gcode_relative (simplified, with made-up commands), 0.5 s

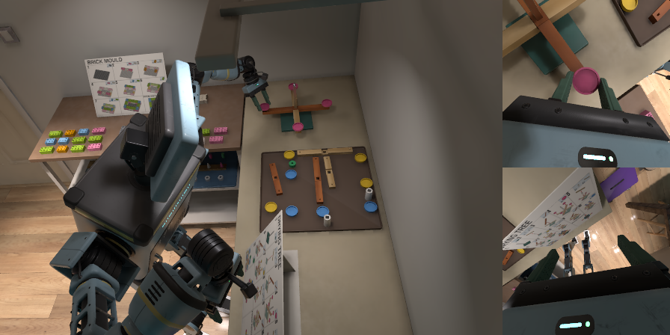R 431 -198 403, 0 0 -100, 0 -100 0, 110. L 95 776 111, 44 -21 -87, -42 -91 1, 47. Base. Camera 727 -471 1274, -35 56 -75, 91 39 -12

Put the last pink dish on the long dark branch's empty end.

T2 G91 G1 X0.2 Y-0.4 Z-12.6 A0.0 B0.0 C0.0 S38.9
